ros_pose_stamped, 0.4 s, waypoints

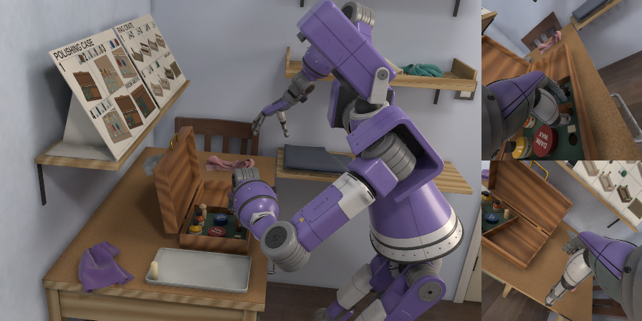R 310 -454 232, 0 0 -100, 100 0 0, 96, tips 15 -12 123, 21 106 124, 4 106 125, -13 107 122. L 397 -96 59, 2 0 -100, -21 98 0, 28, tips 15 -25 124, 24 -68 126, 6 -68 125, -10 -40 66. Base. Camera 367 1209 826, 3 -92 -39, -100 -5 5
right_pose: {position: {x: 0.3100, y: -0.4536, z: 0.2317}, orientation: {x: 0.707, y: 0.707, z: 0.000, w: 0.000}}
right_gripper: {position: 0.0960}
right_thumb: {thumb_x: 0.0149, thumb_y: -0.0120, thumb_z: 0.1231}
right_index: {index_x: 0.0211, index_y: 0.1056, index_z: 0.1242}
right_middle: {middle_x: 0.0039, middle_y: 0.1063, middle_z: 0.1253}
right_ring: {ring_x: -0.0126, ring_y: 0.1067, ring_z: 0.1216}
left_pose: {position: {x: 0.3969, y: -0.0958, z: 0.0586}, orientation: {x: -0.106, y: 0.994, z: 0.000, w: 0.011}}
left_gripper: {position: 0.0280}
left_thumb: {thumb_x: 0.0149, thumb_y: -0.0251, thumb_z: 0.1243}
left_index: {index_x: 0.0240, index_y: -0.0680, index_z: 0.1256}
left_middle: {middle_x: 0.0059, middle_y: -0.0681, middle_z: 0.1250}
left_ring: {ring_x: -0.0098, ring_y: -0.0403, ring_z: 0.0659}
base: {forward: 0.0000, left: 0.0000, turn_left: 0.000}

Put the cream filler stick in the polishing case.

left_pose: {position: {x: 0.3987, y: -0.0918, z: 0.0918}, orientation: {x: -0.106, y: 0.994, z: 0.000, w: 0.011}}
left_gripper: {position: 0.0283}
left_thumb: {thumb_x: 0.0151, thumb_y: -0.0251, thumb_z: 0.1243}
left_middle: {middle_x: 0.0058, middle_y: -0.0681, middle_z: 0.1249}
left_ring: {ring_x: -0.0098, ring_y: -0.0404, ring_z: 0.0654}
base: {forward: 0.0002, left: -0.0001, turn_left: 0.000}
